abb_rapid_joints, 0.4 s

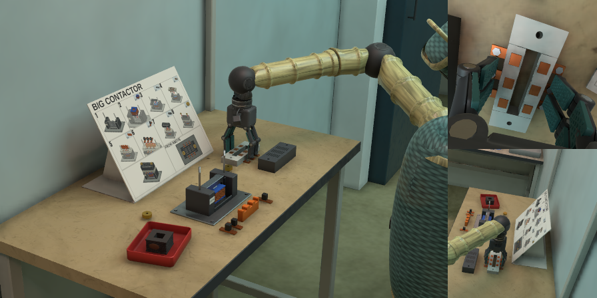R joints 113 48 73 102 -75 -87 -34, 744 -232 25, 0 0 -100, 100 -8 0, 74. Torso joints 443. Camera -101 1670 937, 39 -83 -40, -90 -44 1
MoveAbsJ [112.6,48.3,72.8,102.5,-75.3,-86.9,-34.0], vmax, fine, tool0;
g_MoveTo 73.8;
Set_torso [442.6];

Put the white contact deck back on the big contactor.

MoveAbsJ [112.7,48.1,72.7,102.6,-75.6,-86.9,-33.8], vmax, fine, tool0;
g_MoveTo 45.7;
